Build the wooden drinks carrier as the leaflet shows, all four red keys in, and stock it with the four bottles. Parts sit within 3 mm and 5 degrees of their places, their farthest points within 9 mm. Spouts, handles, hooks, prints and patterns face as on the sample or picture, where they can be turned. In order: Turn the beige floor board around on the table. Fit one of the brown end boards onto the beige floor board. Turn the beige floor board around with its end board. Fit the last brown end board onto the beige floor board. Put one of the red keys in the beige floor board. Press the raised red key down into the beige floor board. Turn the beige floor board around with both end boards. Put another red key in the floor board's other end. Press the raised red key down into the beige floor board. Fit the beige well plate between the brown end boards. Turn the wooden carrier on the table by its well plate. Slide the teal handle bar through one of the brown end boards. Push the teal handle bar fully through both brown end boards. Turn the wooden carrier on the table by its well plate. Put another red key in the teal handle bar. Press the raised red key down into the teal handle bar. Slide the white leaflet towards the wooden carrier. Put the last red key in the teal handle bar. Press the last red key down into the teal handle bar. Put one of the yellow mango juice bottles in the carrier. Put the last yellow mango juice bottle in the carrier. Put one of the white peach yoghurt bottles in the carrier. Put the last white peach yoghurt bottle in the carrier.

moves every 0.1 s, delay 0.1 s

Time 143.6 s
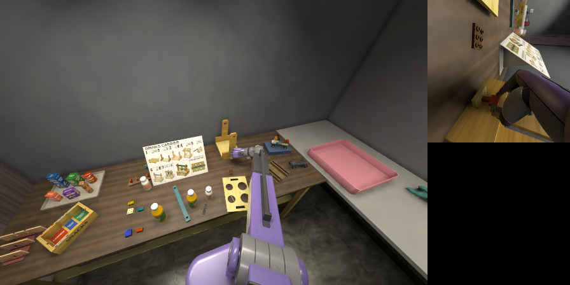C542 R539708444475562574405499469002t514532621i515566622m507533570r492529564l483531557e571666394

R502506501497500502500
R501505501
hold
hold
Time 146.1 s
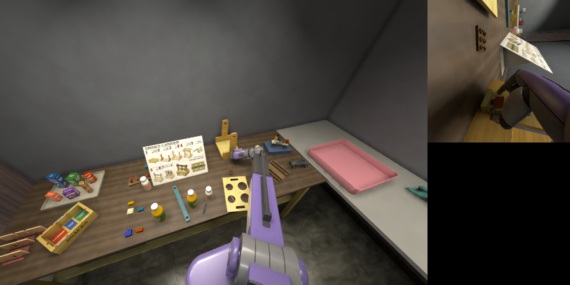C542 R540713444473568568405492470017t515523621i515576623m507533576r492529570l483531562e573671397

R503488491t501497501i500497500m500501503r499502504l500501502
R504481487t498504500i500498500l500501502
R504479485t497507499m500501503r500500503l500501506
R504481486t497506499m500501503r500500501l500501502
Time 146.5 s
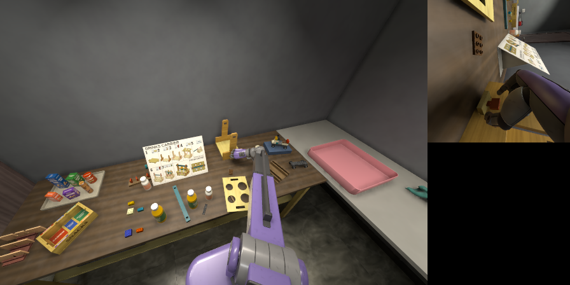C542 R541710441473568568405491470024t518515623i515574623m507535581r491532575l482532566e574667395

R503485488m500501503r500500501l500501502
R502491494m500501503r500500501l500501502
Rm500501503l500500502
hold
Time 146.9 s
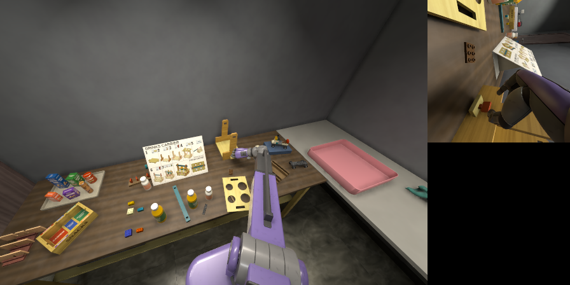C542 R542704436473568568405492470019t515521622i515574623m507536585r491532578l482533569e574662390

Rl500500501
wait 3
R503497504502500497500
R507495510504500495500
R510494516505500492500
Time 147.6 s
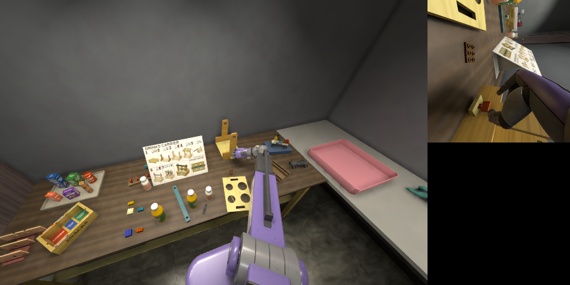C542 R543704437473568569405493470019t515521622i515574623m507536587r491532579l482532570e575662390

R512496518506500491500
R511499516506501492500
R508501511504501494500
R505501506502500496500
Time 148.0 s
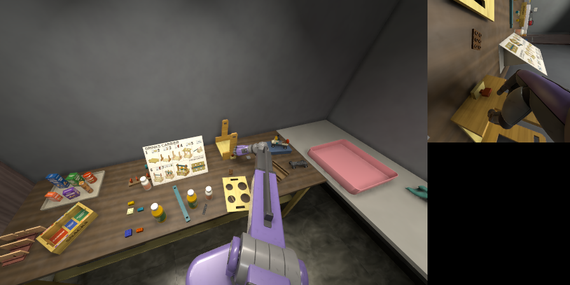C542 R547702444481565574405505470019t515521622i515574623m507536587r491532579l482532570e575659394

R502500502501500498500
hold
hold
hold
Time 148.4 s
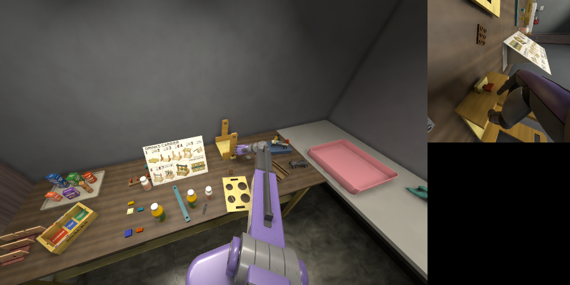C542 R548703446483564575405509471019t515521622i515574623m507536587r491532579l482532570e575658395

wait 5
R500507499
R500513499
R500515500
R500512500
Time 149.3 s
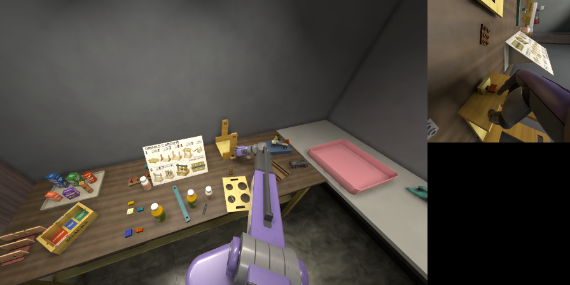C542 R548706446483564575405509471019t515521622i515574623m507536587r491532579l482532570e575661395

R500511500
R499512500
hold
hold
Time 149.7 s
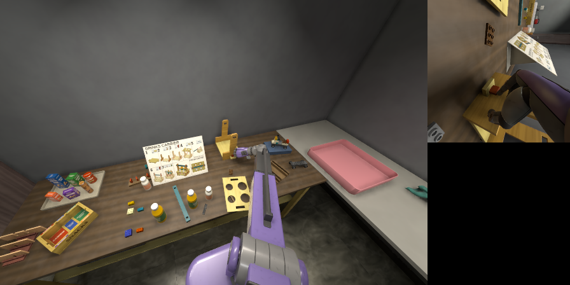C542 R548709446483564575405508471019t515521622i514573623m507536587r491532579l482532570e575665396

R500505501
Ri502501500
hold
hold
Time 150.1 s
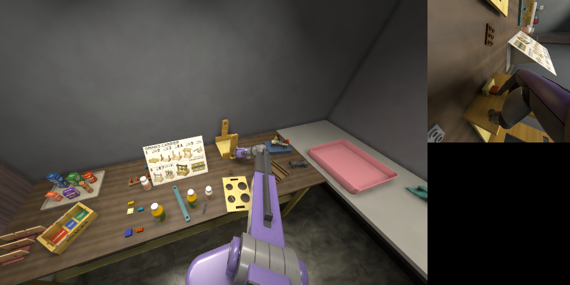C542 R548709446482564575405508471019t515521622i514574623m507536587r491532579l482532570e575665396

Ri502501501
hold
Rt500504499i501498500r500500499
Rt501508498i502492499m500499496r500499496l501499498
Ri502493499m500498496l502499496
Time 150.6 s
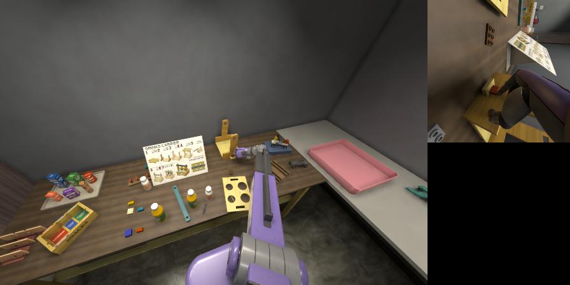C542 R548709446482564575405508471018t515522622i514573623m507536587r491532579l482532570e576665396

R500502501t500496501i501501500m499500501r500499500l500500501
R500496502m499501502r500500502
R501489499i501503500m500501503l500501502
R502483493l500501501
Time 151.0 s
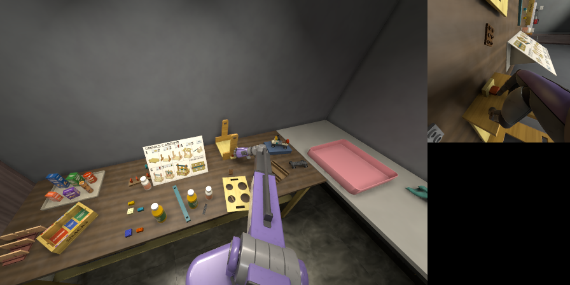C542 R548709446483564575405508471016t515523622i515573623m506536586r491531578l482532569e575664396

R504481488i500501500
R504483487
R503487491i500499500
R501493495
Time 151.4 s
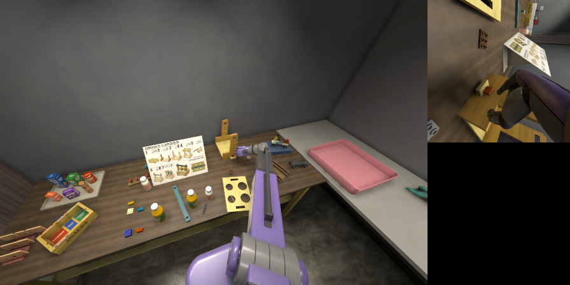C542 R549703442483564575405509471020t515521622i515575623m507536587r491531578l482532570e576658392

hold
hold
hold
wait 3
R501488497t500496500i500505500
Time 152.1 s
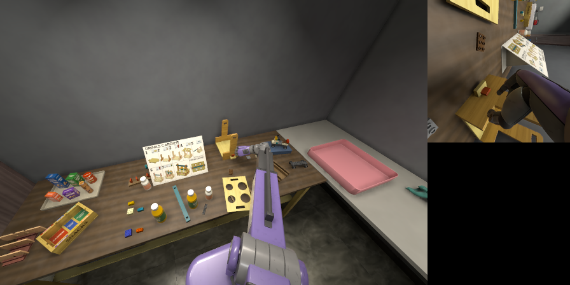C542 R549701441483564575405509471019t515521622i515574623m507536587r491531578l482532570e576657391

R501476494t500492500i500508500
R501462493t500489500i500511500
R501453495t500488500i500511500
R500449500
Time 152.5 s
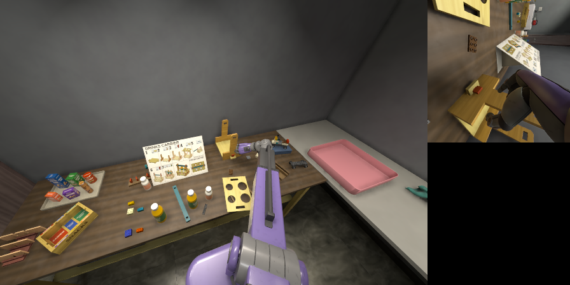C542 R550691439483564575405509471033t515512622i515583623m507536587r491531578l482532570e576650389

R499452505
R499461506
R499472504
R500484502
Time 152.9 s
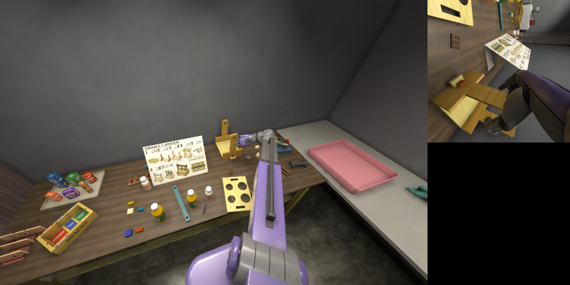C542 R550673441483564575405509471042t515506622i516589622m507536587r491531578l482532570e576635390

hold
R500498500
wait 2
B500497500
B500490500
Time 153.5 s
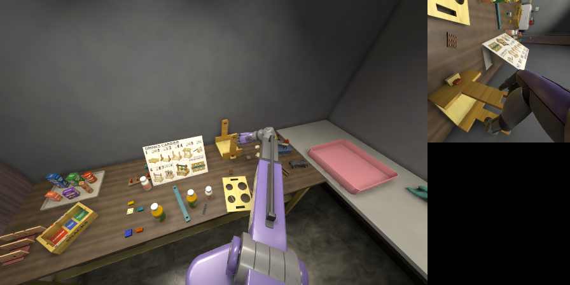C542 R549671441483564575405509471042t515506622i516589622m507536587r491531578l482532570e576631390

B500479500
B500467500
B500457500
B501448500
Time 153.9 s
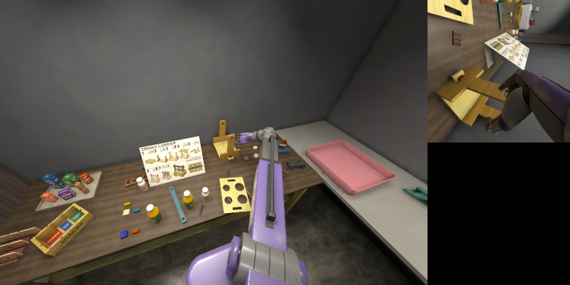C543 R551673443483564575405509471042t515506622i516589622m507536587r491531578l482532570e578634392

B501442500
B501436500
B500433500
B500431500
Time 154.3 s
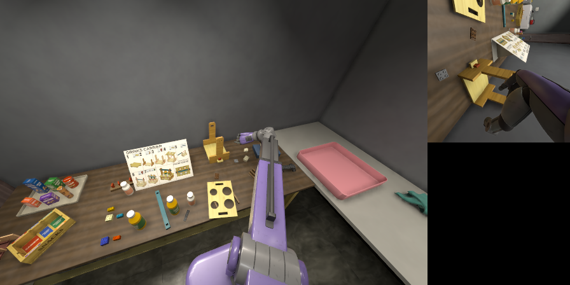C543 R546671442484564575404509472042t515506622i516589622m507536587r491531578l482532570e571632391

B501433500
B501436501
B501440501
B500446500
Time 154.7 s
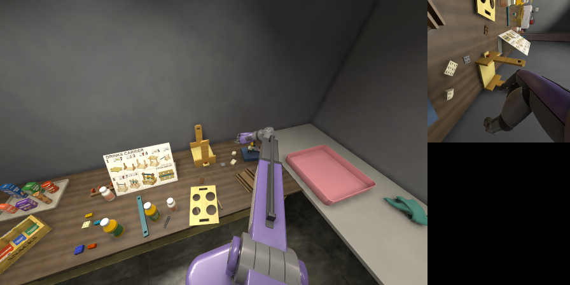C542 R551671441483564575405509471042t515506622i516589622m507536587r491531578l482532570e577632390

B500455500
B500465500
B500477500
B500488500
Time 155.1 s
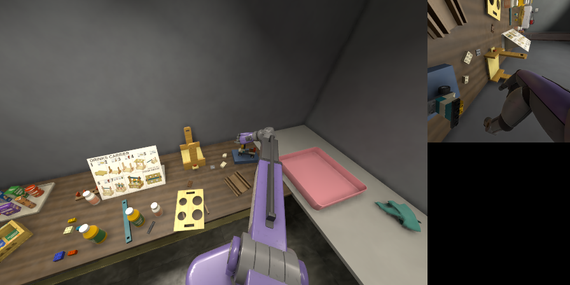C543 R552674441482564575405509470042t515506622i516589622m507536587r491531578l482532570e578635391

hold
hold
hold
hold
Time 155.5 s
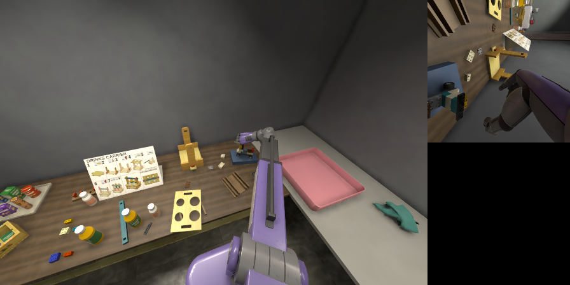C543 R547671441484564575405509471042t515506622i516589622m507536587r491531578l482532570e573632390

R496503498496502500500
R491506496491504501500
R485509493486506501500
R483511492483507501500
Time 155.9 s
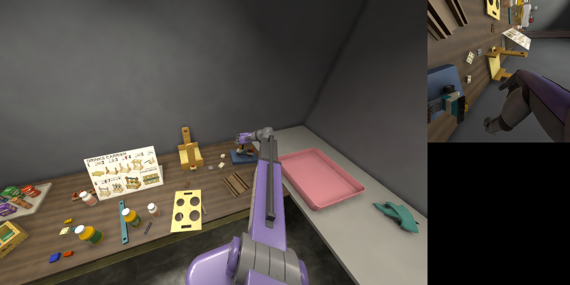C543 R546673441485568572404507473042t515506622i516589622m507536587r491531578l482532570e571632391

R481512491482509501500
R481511491482510501500
R481510490482510501500
R481508490482510500500
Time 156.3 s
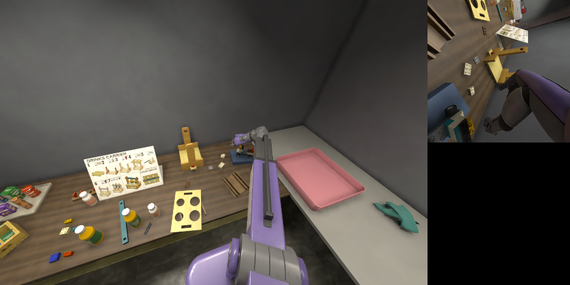C543 R539678437491583556401501484042t515506622i516589622m507536587r491531578l482532570e564632392

R482507489482511499500
R482506489482511499500
R483505489483512499500
R483504490483512498500
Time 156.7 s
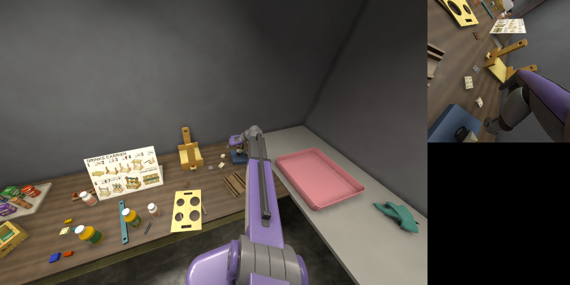C543 R532682432498594534400499499042t515506622i516589622m507536587r491531578l482532570e556632394

R483503489484513497500
R483503489484514497500
R483502489485514496500
R483501489485514496500
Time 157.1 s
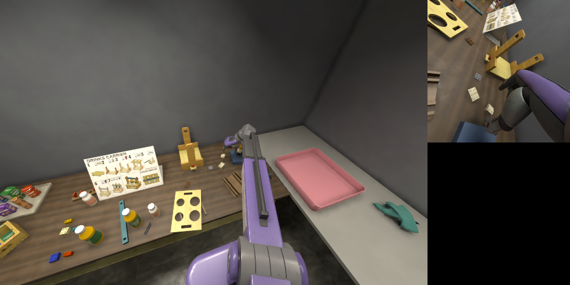C543 R526684428506599512401504516042t515506622i516589622m507536587r491531578l482532570e548631396

R483500489486515496500
R483499489487515496500
R484499490488515495500
R484498490488516494500
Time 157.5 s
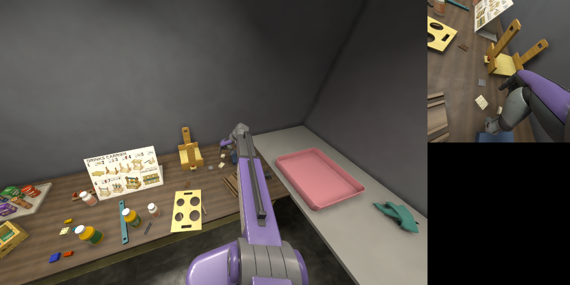C543 R519684423512599491407514534042t515506622i516589622m507536587r491531578l482532570e539630396

R484498490488517494500
R484497490489517494500
R484497491490517494500
R484496491491517493500
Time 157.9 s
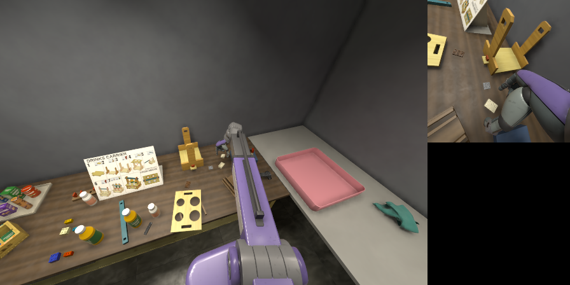C543 R513684418515595472418528550042t515506622i516589622m507536587r491531578l482532570e530628396

R484496491491518493500
R484496491492518492500
R485496492493518492500
R485496493494518492500
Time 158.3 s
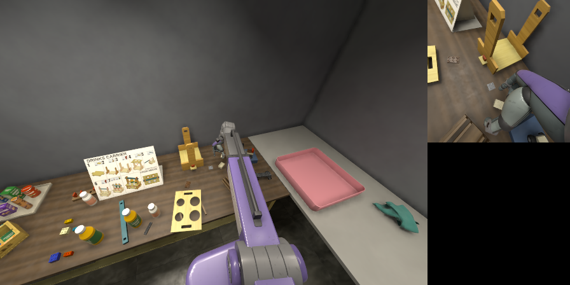C543 R506682415516589457436542564042t515506622i516589622m507536587r491531578l482532570e521626396

R484496493495518492500
R485496493496519492500
R485495493497519492500
R485495494498519492500
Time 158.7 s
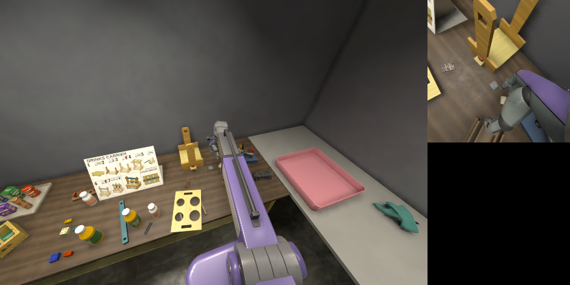C543 R500681412513584447458553574042t515506622i516589622m507536587r491531578l482532570e512624394

R485496495498519492500
R487496495499518492500
R492497497500512495500
R496498498
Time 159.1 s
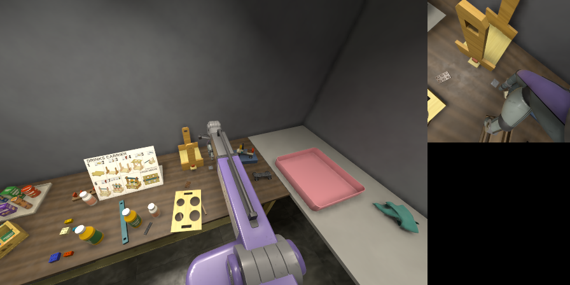C543 R494680410508581442485559580042t515506622i516589622m507536587r491531578l482532570e504623393

hold
hold
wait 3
R502500499
hold
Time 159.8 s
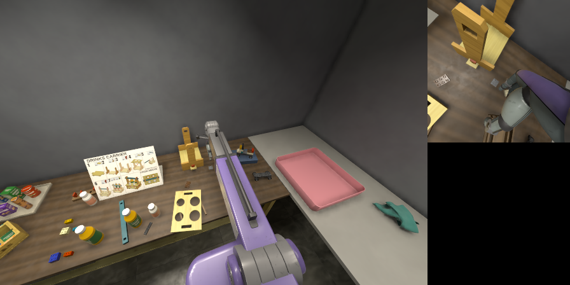C543 R493679409507581442489559580042t515506622i516589622m507536587r491531578l482532570e502622392

hold
hold
R495497499500507497500
R489496497501515494500
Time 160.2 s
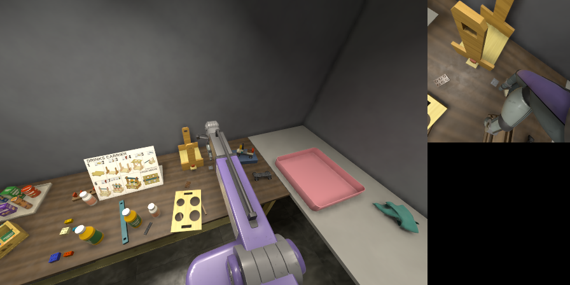C543 R493679409507581442489559580042t515506622i516589622m507536587r491531578l482532570e502622392

R485495496502519492500
R486496496503519492500
R487496498504519492500
R486497498505519492500
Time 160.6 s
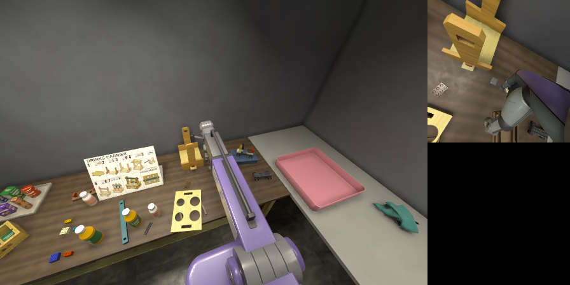C543 R488678408502582443512557581042t515506622i516589622m507536587r491531578l482532570e495621390

R487497498505519492500
R487497498506519493500
R488496499507518494500
R488497499508518494500
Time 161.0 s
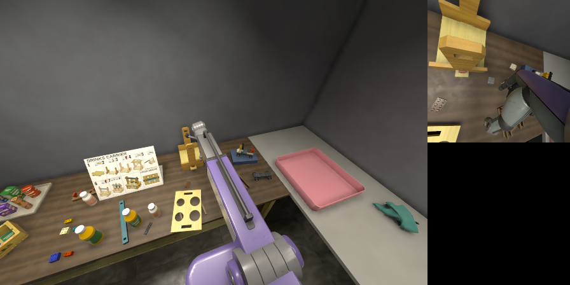C543 R482678408496586449539549578042t515506622i516589622m507536587r491531578l482532570e486621387

R488498500509518494500
R488498500510518494500
R488499500511517495500
R488500500511517495500
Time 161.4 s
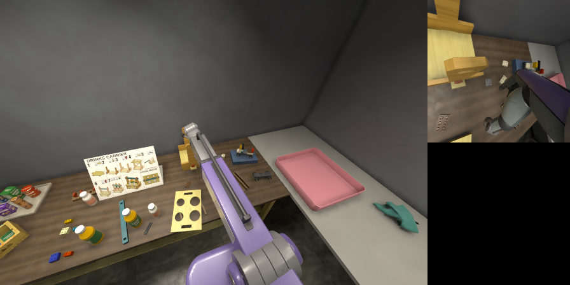C543 R477677409492592461561535571042t515506622i516589622m507536587r491531578l482532570e477621383

R488501501511517496500
R488501501512517496500
R488503501513516497500
R488506501514515497500
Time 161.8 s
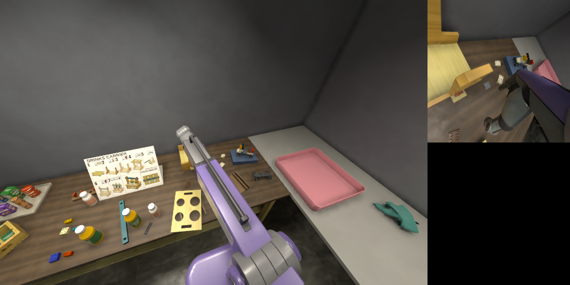C543 R472678410491597478578521559042t515506622i516589622m507536587r491531578l482532570e469622380

R488509502514515498500
R487513503515515498500
R488522503515514499500
R487531503515513499500
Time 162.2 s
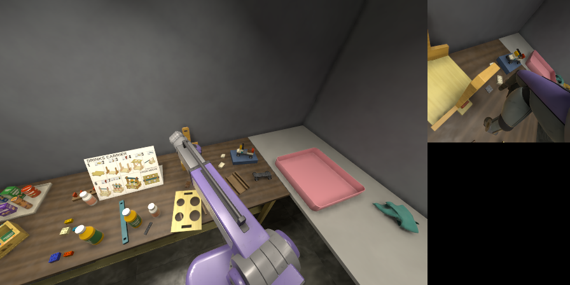C543 R467681412492600498590508544042t515506622i516589622m507536587r491531578l482532570e461628376

R490541504513511500500
R491548504510508500500
R496544504506504501500
R498533502503502501500
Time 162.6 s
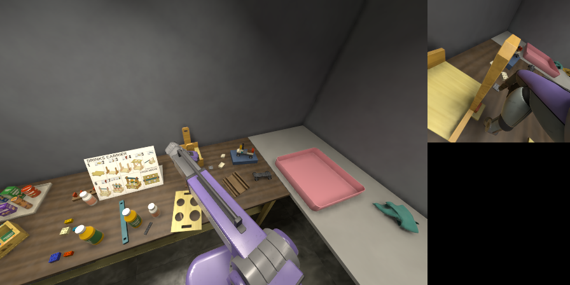C543 R462697414494598517595500530042t515506622i516589622m507536587r491531578l482532570e454644373

R500516501
hold
hold
hold
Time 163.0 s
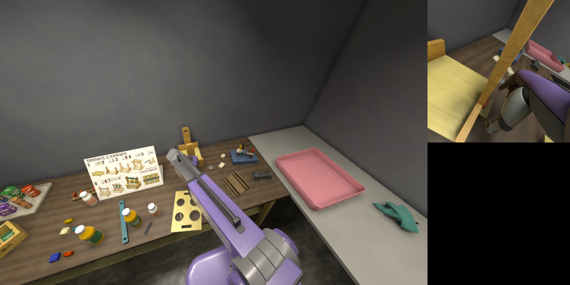C543 R461706415494598520596500529042t515506622i516589622m507536587r491531578l482532570e453652373

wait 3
R501508501
R500517503
R500523505
R500522505
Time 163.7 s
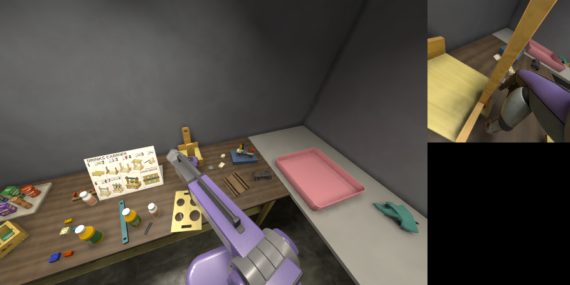C543 R461709415494598520596500529042t515506622i516589622m507536587r491531578l482532570e453655374

R500519504
R500515503
R500508502500500500500
hold
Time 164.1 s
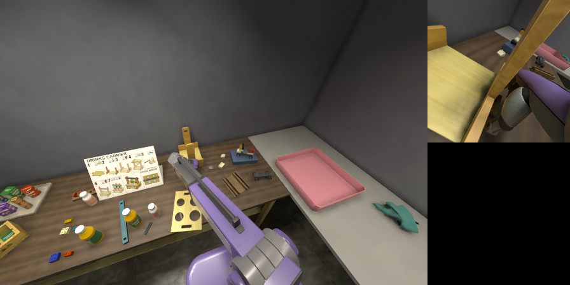C543 R461717417494598520596500529042t515506622i516589622m507536587r491531578l482532570e452661376

hold
Rt500502500i500499500
Rt500505500i500495501
hold
Ri500494500
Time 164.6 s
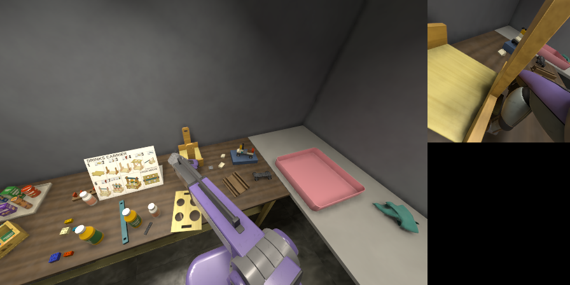C543 R461718417494598520596500529039t515507622i516587623m507536587r491531578l482532570e452662376

hold
Ri499495500
Ri499493500
Rt500502500
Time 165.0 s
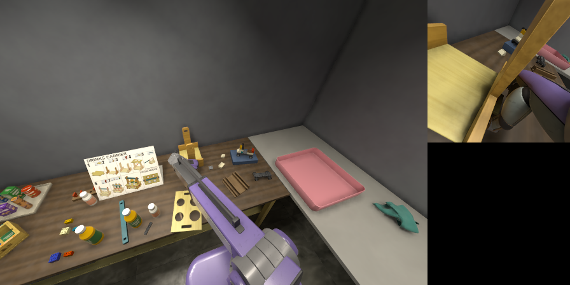C543 R461718417494598520596500529033t515511622i515581623m507536587r491531578l482532570e452662376

Rt500504500i500495500
Rt500505500i501500500
Rt500505500
Rt500504500i500501500
